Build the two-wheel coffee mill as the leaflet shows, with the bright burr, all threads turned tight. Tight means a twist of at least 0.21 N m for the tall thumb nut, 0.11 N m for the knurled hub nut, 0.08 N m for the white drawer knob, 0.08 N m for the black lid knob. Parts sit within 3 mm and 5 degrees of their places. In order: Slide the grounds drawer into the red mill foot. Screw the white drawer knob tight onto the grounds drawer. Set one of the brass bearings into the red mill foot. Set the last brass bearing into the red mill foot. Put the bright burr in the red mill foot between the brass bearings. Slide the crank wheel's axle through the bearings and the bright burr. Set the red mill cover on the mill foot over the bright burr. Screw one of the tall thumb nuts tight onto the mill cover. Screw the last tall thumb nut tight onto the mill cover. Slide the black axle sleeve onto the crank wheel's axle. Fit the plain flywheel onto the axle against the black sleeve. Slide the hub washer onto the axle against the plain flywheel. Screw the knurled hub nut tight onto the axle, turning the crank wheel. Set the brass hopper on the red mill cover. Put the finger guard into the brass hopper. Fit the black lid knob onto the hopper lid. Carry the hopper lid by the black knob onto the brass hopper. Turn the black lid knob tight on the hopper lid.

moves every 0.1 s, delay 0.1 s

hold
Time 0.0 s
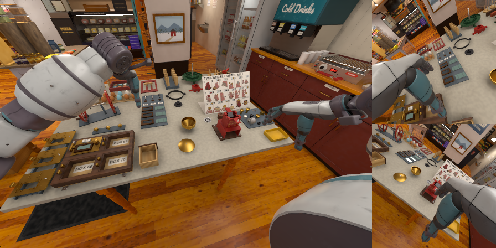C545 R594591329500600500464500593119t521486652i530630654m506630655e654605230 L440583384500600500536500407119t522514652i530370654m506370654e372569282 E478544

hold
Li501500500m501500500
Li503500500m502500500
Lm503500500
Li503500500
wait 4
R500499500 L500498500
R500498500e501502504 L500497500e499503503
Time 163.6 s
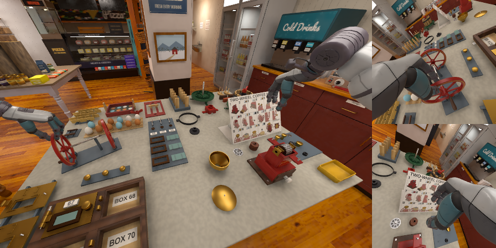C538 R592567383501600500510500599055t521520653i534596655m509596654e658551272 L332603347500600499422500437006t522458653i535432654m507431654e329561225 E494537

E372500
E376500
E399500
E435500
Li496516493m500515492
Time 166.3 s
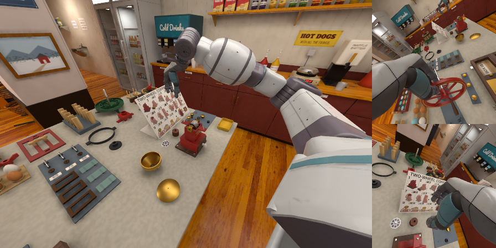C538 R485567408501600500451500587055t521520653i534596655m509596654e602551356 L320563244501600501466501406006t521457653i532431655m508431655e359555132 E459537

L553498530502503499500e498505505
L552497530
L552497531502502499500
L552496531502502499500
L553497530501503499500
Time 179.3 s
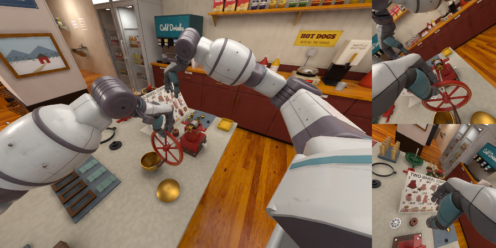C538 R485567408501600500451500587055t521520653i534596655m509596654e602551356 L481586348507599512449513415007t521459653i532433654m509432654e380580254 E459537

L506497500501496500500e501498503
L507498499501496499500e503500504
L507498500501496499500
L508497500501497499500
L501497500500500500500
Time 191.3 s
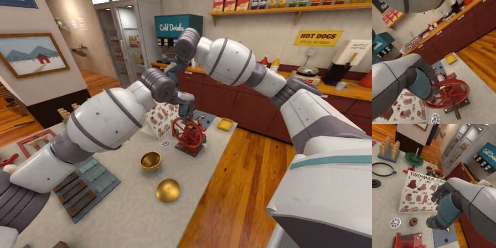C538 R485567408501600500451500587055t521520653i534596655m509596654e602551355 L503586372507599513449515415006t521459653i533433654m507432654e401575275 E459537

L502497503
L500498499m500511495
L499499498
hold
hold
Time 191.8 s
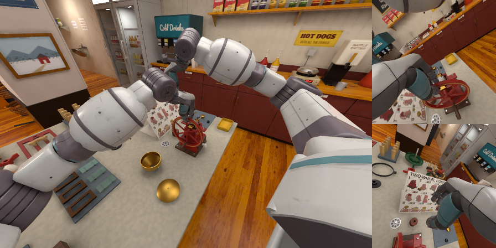C538 R485567408501600500451500587055t521520653i534596655m509596654e602551355 L503586373507599514449515415006t521459653i533433654m507432655e401575275 E459537

hold
hold
L500500500t502476492i498511495m500508496
Lt500493498i500503499m500502499
Lt500501500i500499500m500499500
L501499500500499500500
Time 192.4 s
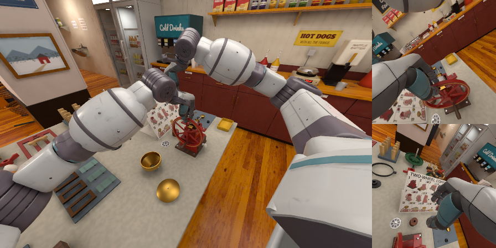C538 R485567408501600500451500587055t521520653i534596655m509596654e602551356 L503586373507599514449515415008t521461653i533433654m508432655e401575275 E459537

Li500499500m500499500
L500500500500501500500t500499499i500498500m500499500
L500500500500501500500t500501499i500496500m500496500
Lt501504499i500491500m500491500
L500500500t501507500i500488501m501488500
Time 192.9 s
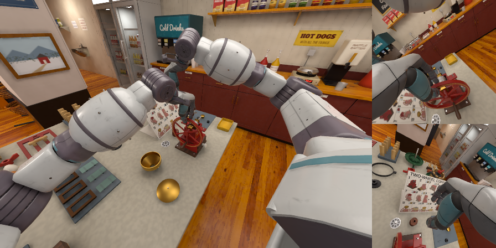C538 R485567408501600500451500587055t521520653i534596655m509596654e602551356 L503586373507599514449515415017t521465653i533428654m508427655e402575276 E459537

Lt501509500i501487501m501488500
Lt500505500m501492500
Lt500501500
Lt500498500
hold
L500499500
L500494500t500499500
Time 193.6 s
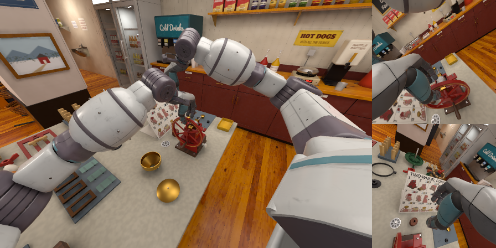C538 R485567408501600500451500587055t521520653i534596655m509596654e602551356 L503586373507599514449515415035t522470653i534415655m509415655e401576275 E459537

L500487500t500501500i500498500m500498500
L500475499t500505500i500494500m500494500
L497468496500499500500t500508500i500491500m500491500e492470503
L484474483500498500500t500511500i500489500m500490500e475466490
L468487468499496500500t500511500i500489500m500489500e461480474
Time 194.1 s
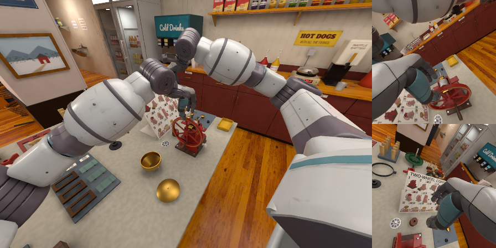C538 R485567408500600500451500587055t521520653i534596655m509596654e602551356 L502576372506599514450515415047t521475653i534408655m509408655e398565275 E459537

L454500456499495499500t500512500i500489500m500489500e456501461
L449504451499495499500t500512500i500489500m500489500e456510455
L448506450498495500500t500512500i500489500m500489500e458517451
L449507449498495500500t500512500i500489500m500489500e463520449
L449506449498495500500
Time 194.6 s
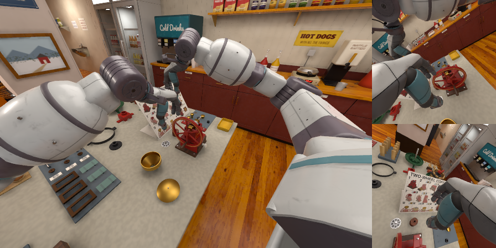C538 R485567408500600500451500587055t521520653i534596655m509596654e602552356 L480576351506599514457515411082t521493653i534391655m509391655e377570254 E459537

L449506449498494500500
L448506449497494500500
L448507449497494500500
L448506449498495500500e471500430
L449507449498495501500
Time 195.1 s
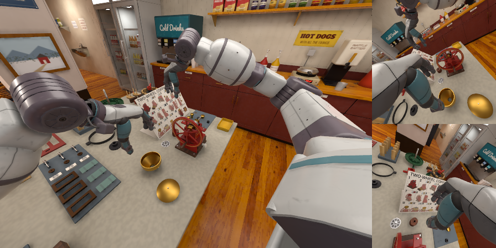C538 R485567408500600500451500587055t521520653i534596655m509596654e602552356 L453579326505599513466514407094t521500653i534385655m509385655e359575222 E459537

L448506449498495500500
L448506449498494500500
L448506449498494500500
L448506449498494500500e493488415
L448506449498495500500e498484412
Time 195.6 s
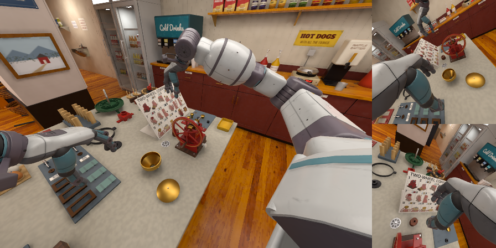C538 R485567408500600500451500587055t521520653i534596655m509596654e602552356 L428582301504599511475512404094t521500653i534385655m509385655e351573182 E459537

L448506449498495500500e504480411
L449506449498494500500
L449506449498494500500
L449505449498494500500
L448505450498494500500
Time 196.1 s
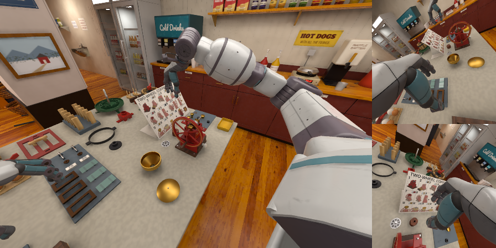C538 R485567408500600500451500587055t521520653i534596655m509596654e602551356 L401584276503599510484510402094t521500653i534385655m509385655e357560138 E459537

L449505450499494500500
L452505453499495501500
L468503469499497501500
hold
hold
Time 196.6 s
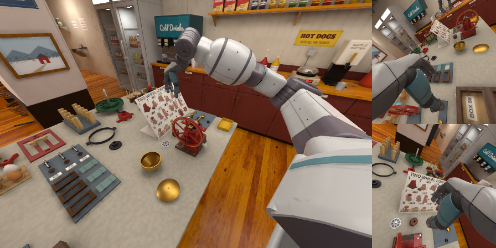C538 R485566408500600500451500587055t521520653i534596655m509596654e602552356 L380586257502600509492509401094t521500653i534385655m509385655e368545113 E459537

hold
hold
L500500499
L497500495500499500500
L479501481499497500500
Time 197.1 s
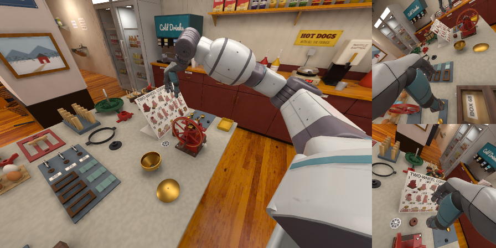C538 R485567408501600500451500587055t521520653i534596655m509596654e602551356 L380587256502600508492508401094t521500653i534385655m509385655e368545113 E459537

L460501464499496500500
L449502451499495500500
L448503448499494500500e535465465
L448505448499494500500e531472473
L448505450499494500500e527479478
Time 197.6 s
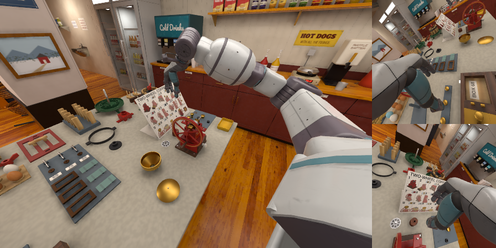C538 R485566408500600500451500587055t521520653i534596655m509596654e602551356 L359588237502600507500507400094t521500653i534385655m509385655e383529097 E459537

L448506450498494500500e524482481
L449506450498494500500
L449505449498494500500
L449504449498494501500
L449505450498495501500
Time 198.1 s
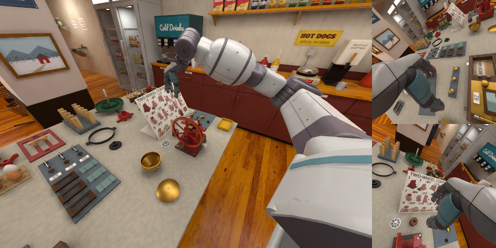C538 R485567408500600500451500587055t521520653i534596655m509596654e602551356 L336590215502600505508505400094t521500653i534385655m509385655e391523090 E459537

L449506450499495501500
L449506450499494500500
L449506450498494500500
L449505450498494500500
L449505450498494501500
